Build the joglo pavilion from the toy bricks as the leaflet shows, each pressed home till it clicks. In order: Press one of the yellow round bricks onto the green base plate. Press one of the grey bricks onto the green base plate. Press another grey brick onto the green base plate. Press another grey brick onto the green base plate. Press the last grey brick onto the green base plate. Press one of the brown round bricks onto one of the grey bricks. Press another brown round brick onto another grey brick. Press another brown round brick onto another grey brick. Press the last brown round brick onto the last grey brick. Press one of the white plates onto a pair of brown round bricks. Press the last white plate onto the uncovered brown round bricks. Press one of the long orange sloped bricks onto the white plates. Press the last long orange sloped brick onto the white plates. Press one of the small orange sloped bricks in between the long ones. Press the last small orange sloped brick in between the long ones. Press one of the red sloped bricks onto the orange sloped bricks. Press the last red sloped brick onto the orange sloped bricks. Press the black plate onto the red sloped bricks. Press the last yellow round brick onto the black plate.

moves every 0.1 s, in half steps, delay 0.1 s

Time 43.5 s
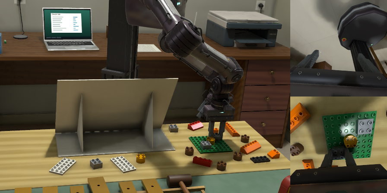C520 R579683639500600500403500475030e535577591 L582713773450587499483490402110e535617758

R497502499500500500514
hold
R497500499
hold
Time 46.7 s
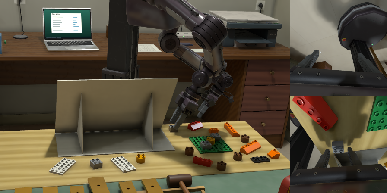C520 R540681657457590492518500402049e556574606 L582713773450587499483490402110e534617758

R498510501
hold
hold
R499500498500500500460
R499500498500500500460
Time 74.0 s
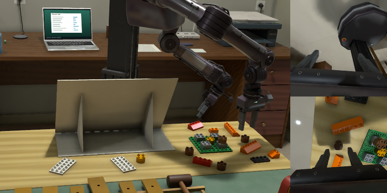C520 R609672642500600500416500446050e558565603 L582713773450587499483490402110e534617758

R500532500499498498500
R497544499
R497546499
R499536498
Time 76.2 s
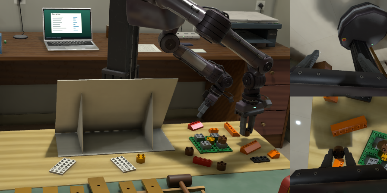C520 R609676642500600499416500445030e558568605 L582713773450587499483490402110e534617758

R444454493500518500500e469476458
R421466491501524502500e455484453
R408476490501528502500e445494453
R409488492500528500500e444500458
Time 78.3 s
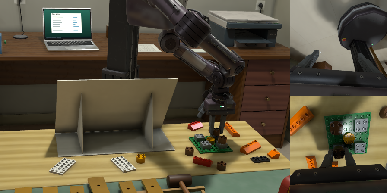C520 R579677639499600499403499475030e540569590 L582713773450587499483490402110e534617758

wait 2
R498506501
R498512501
R498516501
R498518501
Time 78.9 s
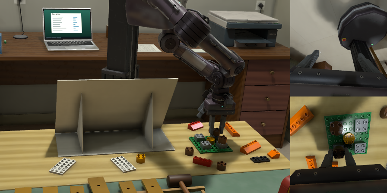C520 R579678639500600499403499475030e540569590 L582713773450587499483490402110e534617758

R498516501
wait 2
R498508501500500500510
R498502501500500500514
R498500501
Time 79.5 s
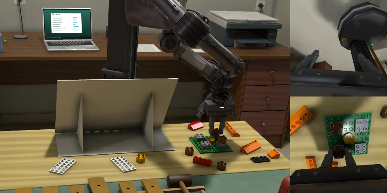C520 R579678639500600499403499475030e540569590 L582713773450587499483490402110e535617758

hold
hold
R496494501
R497480499
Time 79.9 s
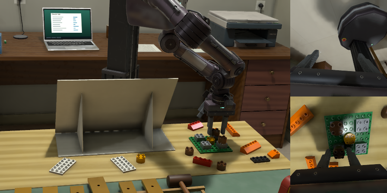C520 R580678639500600499403499475044e540569590 L582713773450587499483490402110e534617759

R499464496502500499506
R499454484500498500500
R496452466500494500500
R496462437500488500500e468460471
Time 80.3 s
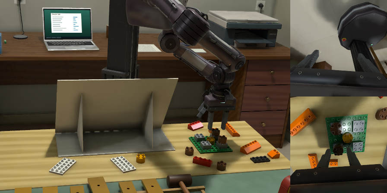C520 R579671637500600499403500474044e538566587 L582713773450587499483490402110e534617758

R495474411500484500500
R493486395500482500500
R492494386500480500500
R491502385500478500500
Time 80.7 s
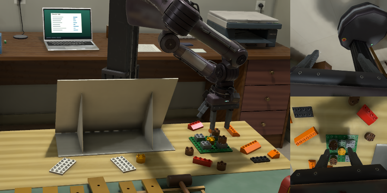C520 R578665619500600499407500464050e528558581 L582713773450587499483490402110e534617758

R492508386500480500500
R493516398500482500500
R495520411500484500500e493492497
R496524437500488500500e503500501
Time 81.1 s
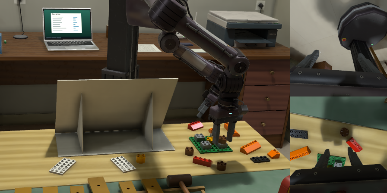C520 R577667594500600500413500450050e519555578 L582713773450587499483490402110e534617758

R498522465499492498500e507508503
R496514488
R499502498
hold
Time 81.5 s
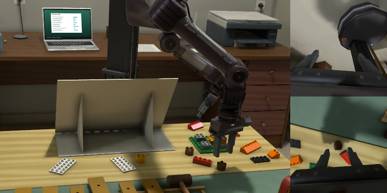C520 R577672584500600500417500444050e519555578 L582713773450587499483490402110e534617758

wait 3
R499498503
hold
hold
R499500503
hold
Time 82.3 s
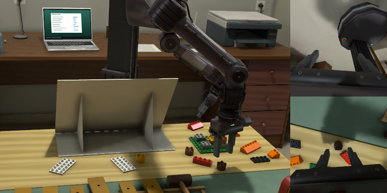C520 R577672584500600500417500444050e519555578 L582713773450587499483490402110e534617758

hold
R499512503
R499530503
R501544502
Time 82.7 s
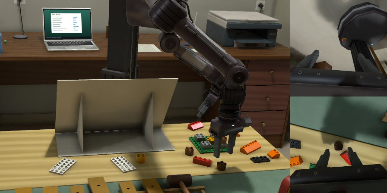C520 R577673584500600500417500444050e520556578 L582713773450587499483490402110e534617758

R501546502500498500500
R501536502
R498522501
R498508501
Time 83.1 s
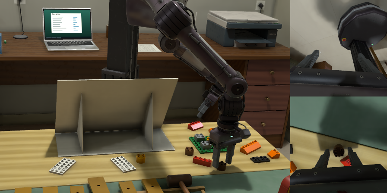C520 R577683585500600500417500444050e524561580 L582713773450587499483490402110e534617758

hold
hold
R498498501498500501460
R498498501498500501460
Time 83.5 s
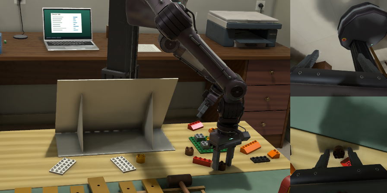C520 R577684584500600500417500444050e524562580 L582713773450587499483490402110e534617758

R499498503500500500460
R498498501
R498498501500500500466
hold
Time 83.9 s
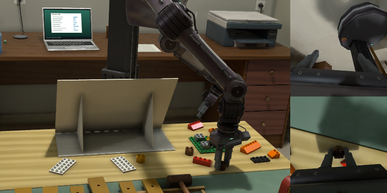C520 R577684585499600500417499444030e525562581 L582713773450587499483490402110e534617758

hold
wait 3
R498480501
R499460503
R498442508499502498500
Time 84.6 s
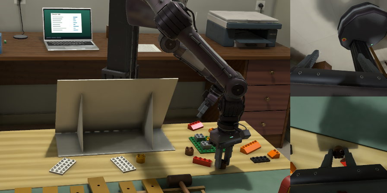C520 R577681584499600500417499444030e524561580 L582713773450587499483490402110e534617758

R492434517500506500500
R487440541501512502500
R482454566500518500500
R476468589500524500500e493492497
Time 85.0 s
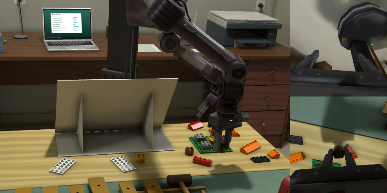C520 R575669591500600500414500450030e518555578 L582713773450587499483490402110e534617758

R474478600500528500500
R473488599500526500500
R475498590501524502500
R484512565501518502500
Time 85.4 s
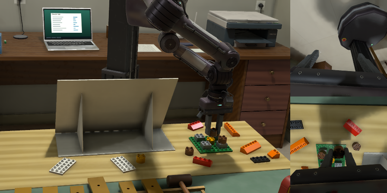C520 R570665612500600500405500468030e517555577 L582713773450587499483490402110e534617759

R489524537500510500500
R494524519502506499500
R497518509
hold
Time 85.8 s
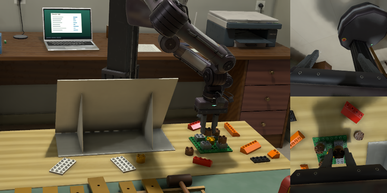C520 R568669619500600500403500475030e520559579 L582713773450587499483490402110e534617758

R498502501
hold
hold
R497510499498500501500
R497522499
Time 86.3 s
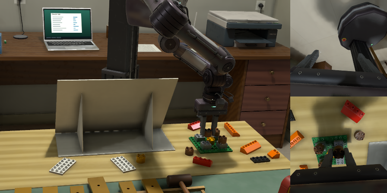C520 R568670620500600500403500475030e521560579 L582713773450587499483490402110e534617758

R498528501498498501500
R500526500
R498518501
R498508501
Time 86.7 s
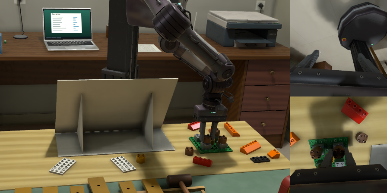C520 R568677619499600499403499474030e523563580 L582713773450587499483490402110e534617758

R499502503
R498502501
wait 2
R498506501
R498510501
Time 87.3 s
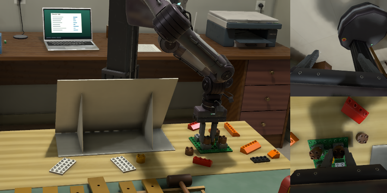C520 R568677619499600499403499474030e523563580 L582713773450587499483490402110e534617758

R498514501e509502503
R498518501
hold
hold
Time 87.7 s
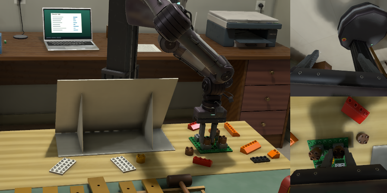C520 R568678619499600499403499474030e524563581 L582713773450587499483490402110e534617758

R498506501500500500510
R498502501500500500514
R498500501
hold
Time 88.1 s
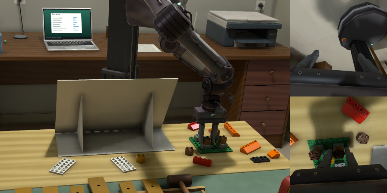C520 R568678619499600499403499474043e524563581 L582713773450587499483490402110e535617759

hold
R497494502
R498482501
R499470498500500500506
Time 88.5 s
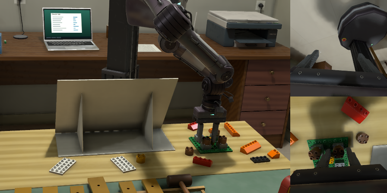C520 R567677620499600499403499474044e524563581 L582713773450587499483490402110e534617759

R492458496500496500500
R482454488500490500500
R467466477502482499500
R451486468502474499500
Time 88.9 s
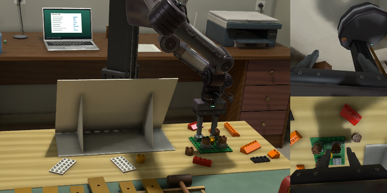C520 R565669617499600499405499469045e519559578 L582713773450587499483490402110e534617758

R443502464500470500500
R444512468500472500500
R458520478500480500500
R477520487500488500500
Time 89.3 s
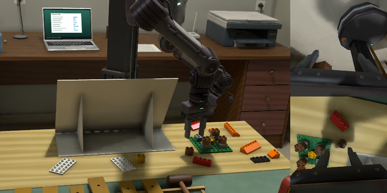C520 R553670610500600500413500450050e506555576 L582713773450587499483490402110e534617758

R489512495
hold
hold
hold
R501514502499498498500
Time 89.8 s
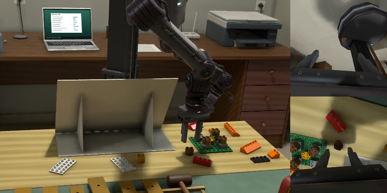C520 R551672608500600500415500447050e503555576 L582713773450587499483490402110e534617758

R501532502
R500544500e529516504
R500546500
R501536502
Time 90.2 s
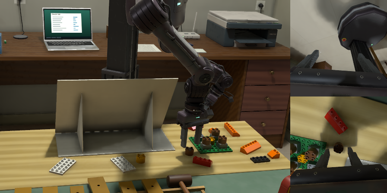C520 R552679608500600500416500446050e507557577 L582713773450587499483490402110e534617759

R497522502
R497508502
R499502503
hold
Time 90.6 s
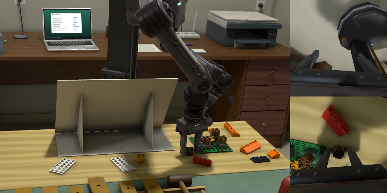C520 R552684608500600500416500446050e510560577 L582713773450587499483490402110e534617758

R500498500500500500460
R500498500500500500460
R498498501500500500460
hold
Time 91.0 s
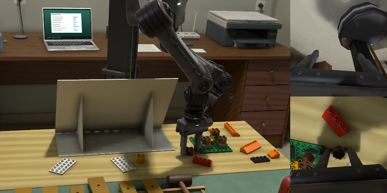C520 R552684608500600500416500446043e510560577 L582713773450587499483490402110e534617758

R498498501499500498464
hold
R498498501500500500500
hold
hold
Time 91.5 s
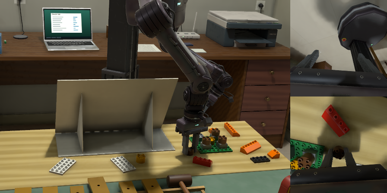C520 R552684608500600500416500446030e510560577 L582713773450587499483490402110e534617758

R499500503
hold
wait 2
R498478501
R499456503
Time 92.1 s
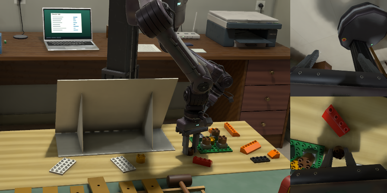C520 R552684609500600500416500446030e510560577 L582713773450587499483490402110e534617759

R506438508500498500500
R512430518501494502500
R531440542502486503500
R548458566502480503500
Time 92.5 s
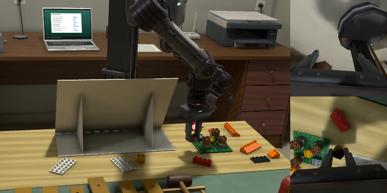C520 R554670611500600500418500443030e506555576 L582713773450587499483490402110e534617759

R550474587501478502500e588510512
R539486595500482500500e592516521
R519502577499488498500
R504516551498494497500
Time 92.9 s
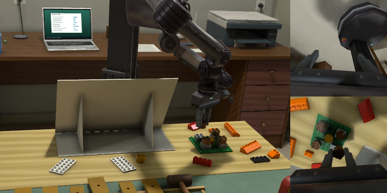C520 R564666630499600501427500432030e522557579 L582713773450587499483490402110e534617759

R497522527499496498500
R497520509
hold
R500502500
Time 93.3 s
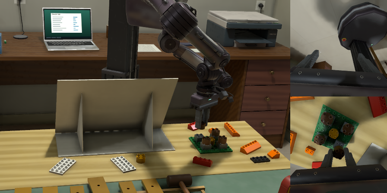C520 R564670635500600500429500430030e528562582 L582713773450587499483490402110e534617758

hold
hold
R498512501
R498524501
R498528501
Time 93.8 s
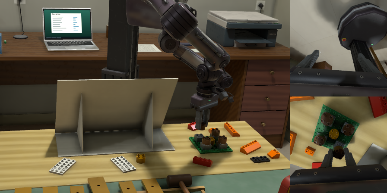C520 R564671635500600500429500430030e529562582 L582713773450587499483490402110e534617758

R498526501499502498500
R498516501
R498508501500500500500
hold
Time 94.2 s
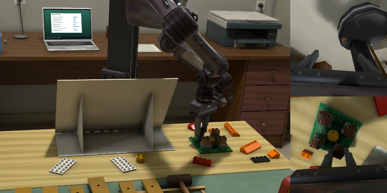C520 R564677635500600500428500430030e530565583 L582713773450587499483490402110e534617758

R498502501
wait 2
R498506501
R498510501
R498514501
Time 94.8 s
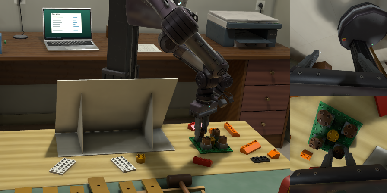C520 R564677635500600500428500430030e530565583 L582713773450587499483490402110e534617758

R498516501
R498512501
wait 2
R498506501500500500510
R498500501500500500514
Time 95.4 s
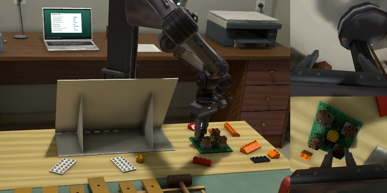C520 R564678635500600500428500430030e530566584 L582713773450587499483490402110e534617758

hold
hold
R496498501
R496494501
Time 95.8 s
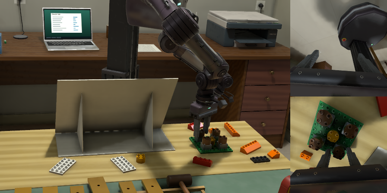C520 R564678635500600500428500430044e530566584 L582713773450587499483490402110e534617759

R497480499
R501466497500500500516
R498456487e485472486
R491454470502500503500e472464480
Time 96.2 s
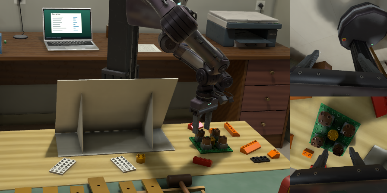C520 R564673634500600500428500430060e529564583 L582713773450587499483490402110e534617758

R479464444505502504500e448462477
R464478423505506504500
R442484416505510504500
R426486417504512502500
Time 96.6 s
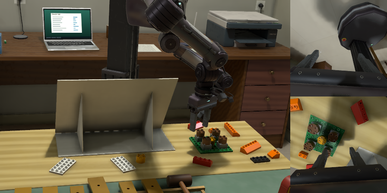C520 R558666620497600503426500433060e517556577 L582713773450587499483490402110e534617758

R415488422501512502500
R409490431501512502500
R402494439500512500500
R398498444497512499500
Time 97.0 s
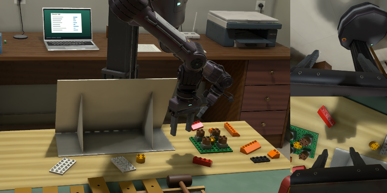C520 R539664603497600505420501440060e490549577 L582713773450587499483490402110e534617758

R396502448496510498500
R396506451496508498500e407470542
R394512452496508498500e421474544
R398516454496506498500e436478541
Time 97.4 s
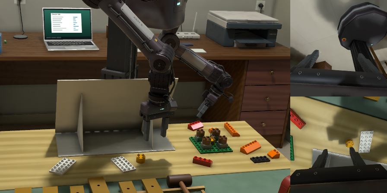C520 R516665591499600503416500446060e467542585 L582713773450587499483490402110e534617758

R403518458494504499500
R417520465496504498500
R440522476497502499500
R465522485
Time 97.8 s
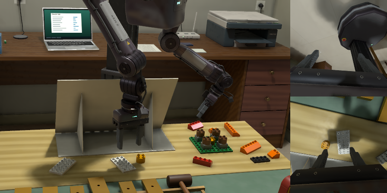C520 R496670582500600500414500449060e456537593 L582713773450587499483490402110e535617759

R485514496
hold
hold
R499514503e526500482
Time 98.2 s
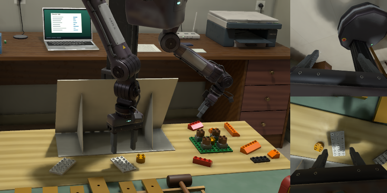C520 R493672581500600500414500449060e457537592 L582713773450587499483490402110e535617759

R501534502e545508467 Le496506501
R502548503e554520463
R503550498e557526463
R499542503e543526475
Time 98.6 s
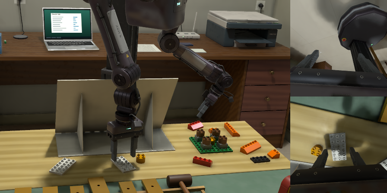C520 R493681581500600500414500449060e465539586 L582713773450587499483490402110e534617759

R499524503e527518486
R498510504e512506492
Re503504498
hold
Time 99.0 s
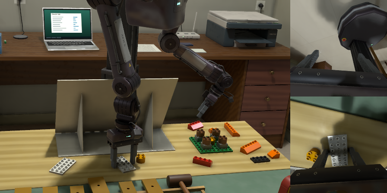C520 R493686581500600500414500449060e472543582 L582713773450587499483490402110e535617759

R499498503499500498460
R499498503499500498460
R498498501500500500460
hold
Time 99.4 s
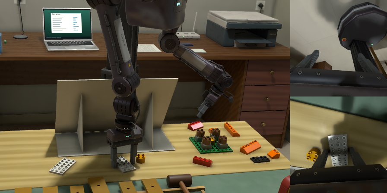C520 R493686581500600500414500449060e472543583 L582713773450587499483490402110e534617759

R500498500500500500460
R499498503500500500490
R499498503500500500490
R499498503500500500490
hold
